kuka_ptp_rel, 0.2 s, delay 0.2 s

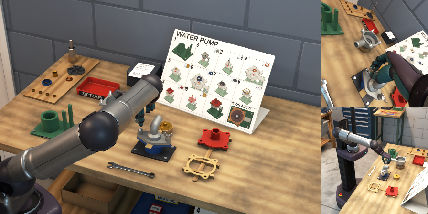R joints 68 50 80 94 -26 50 -42, 551 -51 117, 0 0 -100, 66 75 0, 7, tips 15 36 124, 24 59 125, 6 57 125, -10 41 59, -22 40 54. Torso joints 599. Base. Camera -594 -1039 1187, 65 51 -56, 63 -78 2

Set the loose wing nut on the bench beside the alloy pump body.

PTP_REL {A1 1.36, A2 -3.25, A3 -0.16, A4 3.75, A5 -0.03, A6 -4.40, A7 5.85}
GRIP(0.0)
SET_ring({ring_x 0.2, ring_y 0.2, ring_z -1.0})
